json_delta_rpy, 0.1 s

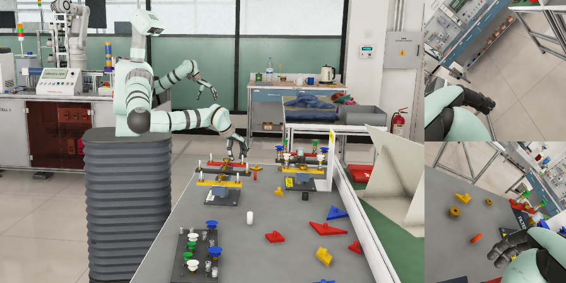R 411 -424 919, 0 0 -100, 91 40 0, 29, tips 12 23 103, 20 65 105, 5 64 105. L 401 412 1038, 0 0 -100, -98 17 0, 81, tips 13 10 103, 18 -89 104, 3 -90 105. Base. Camera 78 -2085 1382, 14 96 -23, 99 -14 1

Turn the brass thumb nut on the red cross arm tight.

{"right": {"position": {"x": -4.9, "y": -2.2, "z": -0.3}, "grip": 0.47, "thumb": {"thumb_x": -0.1, "thumb_y": -1.6, "thumb_z": -0.1}}, "left": {"position": {"x": -0.3, "y": -0.3, "z": 0.2}}}
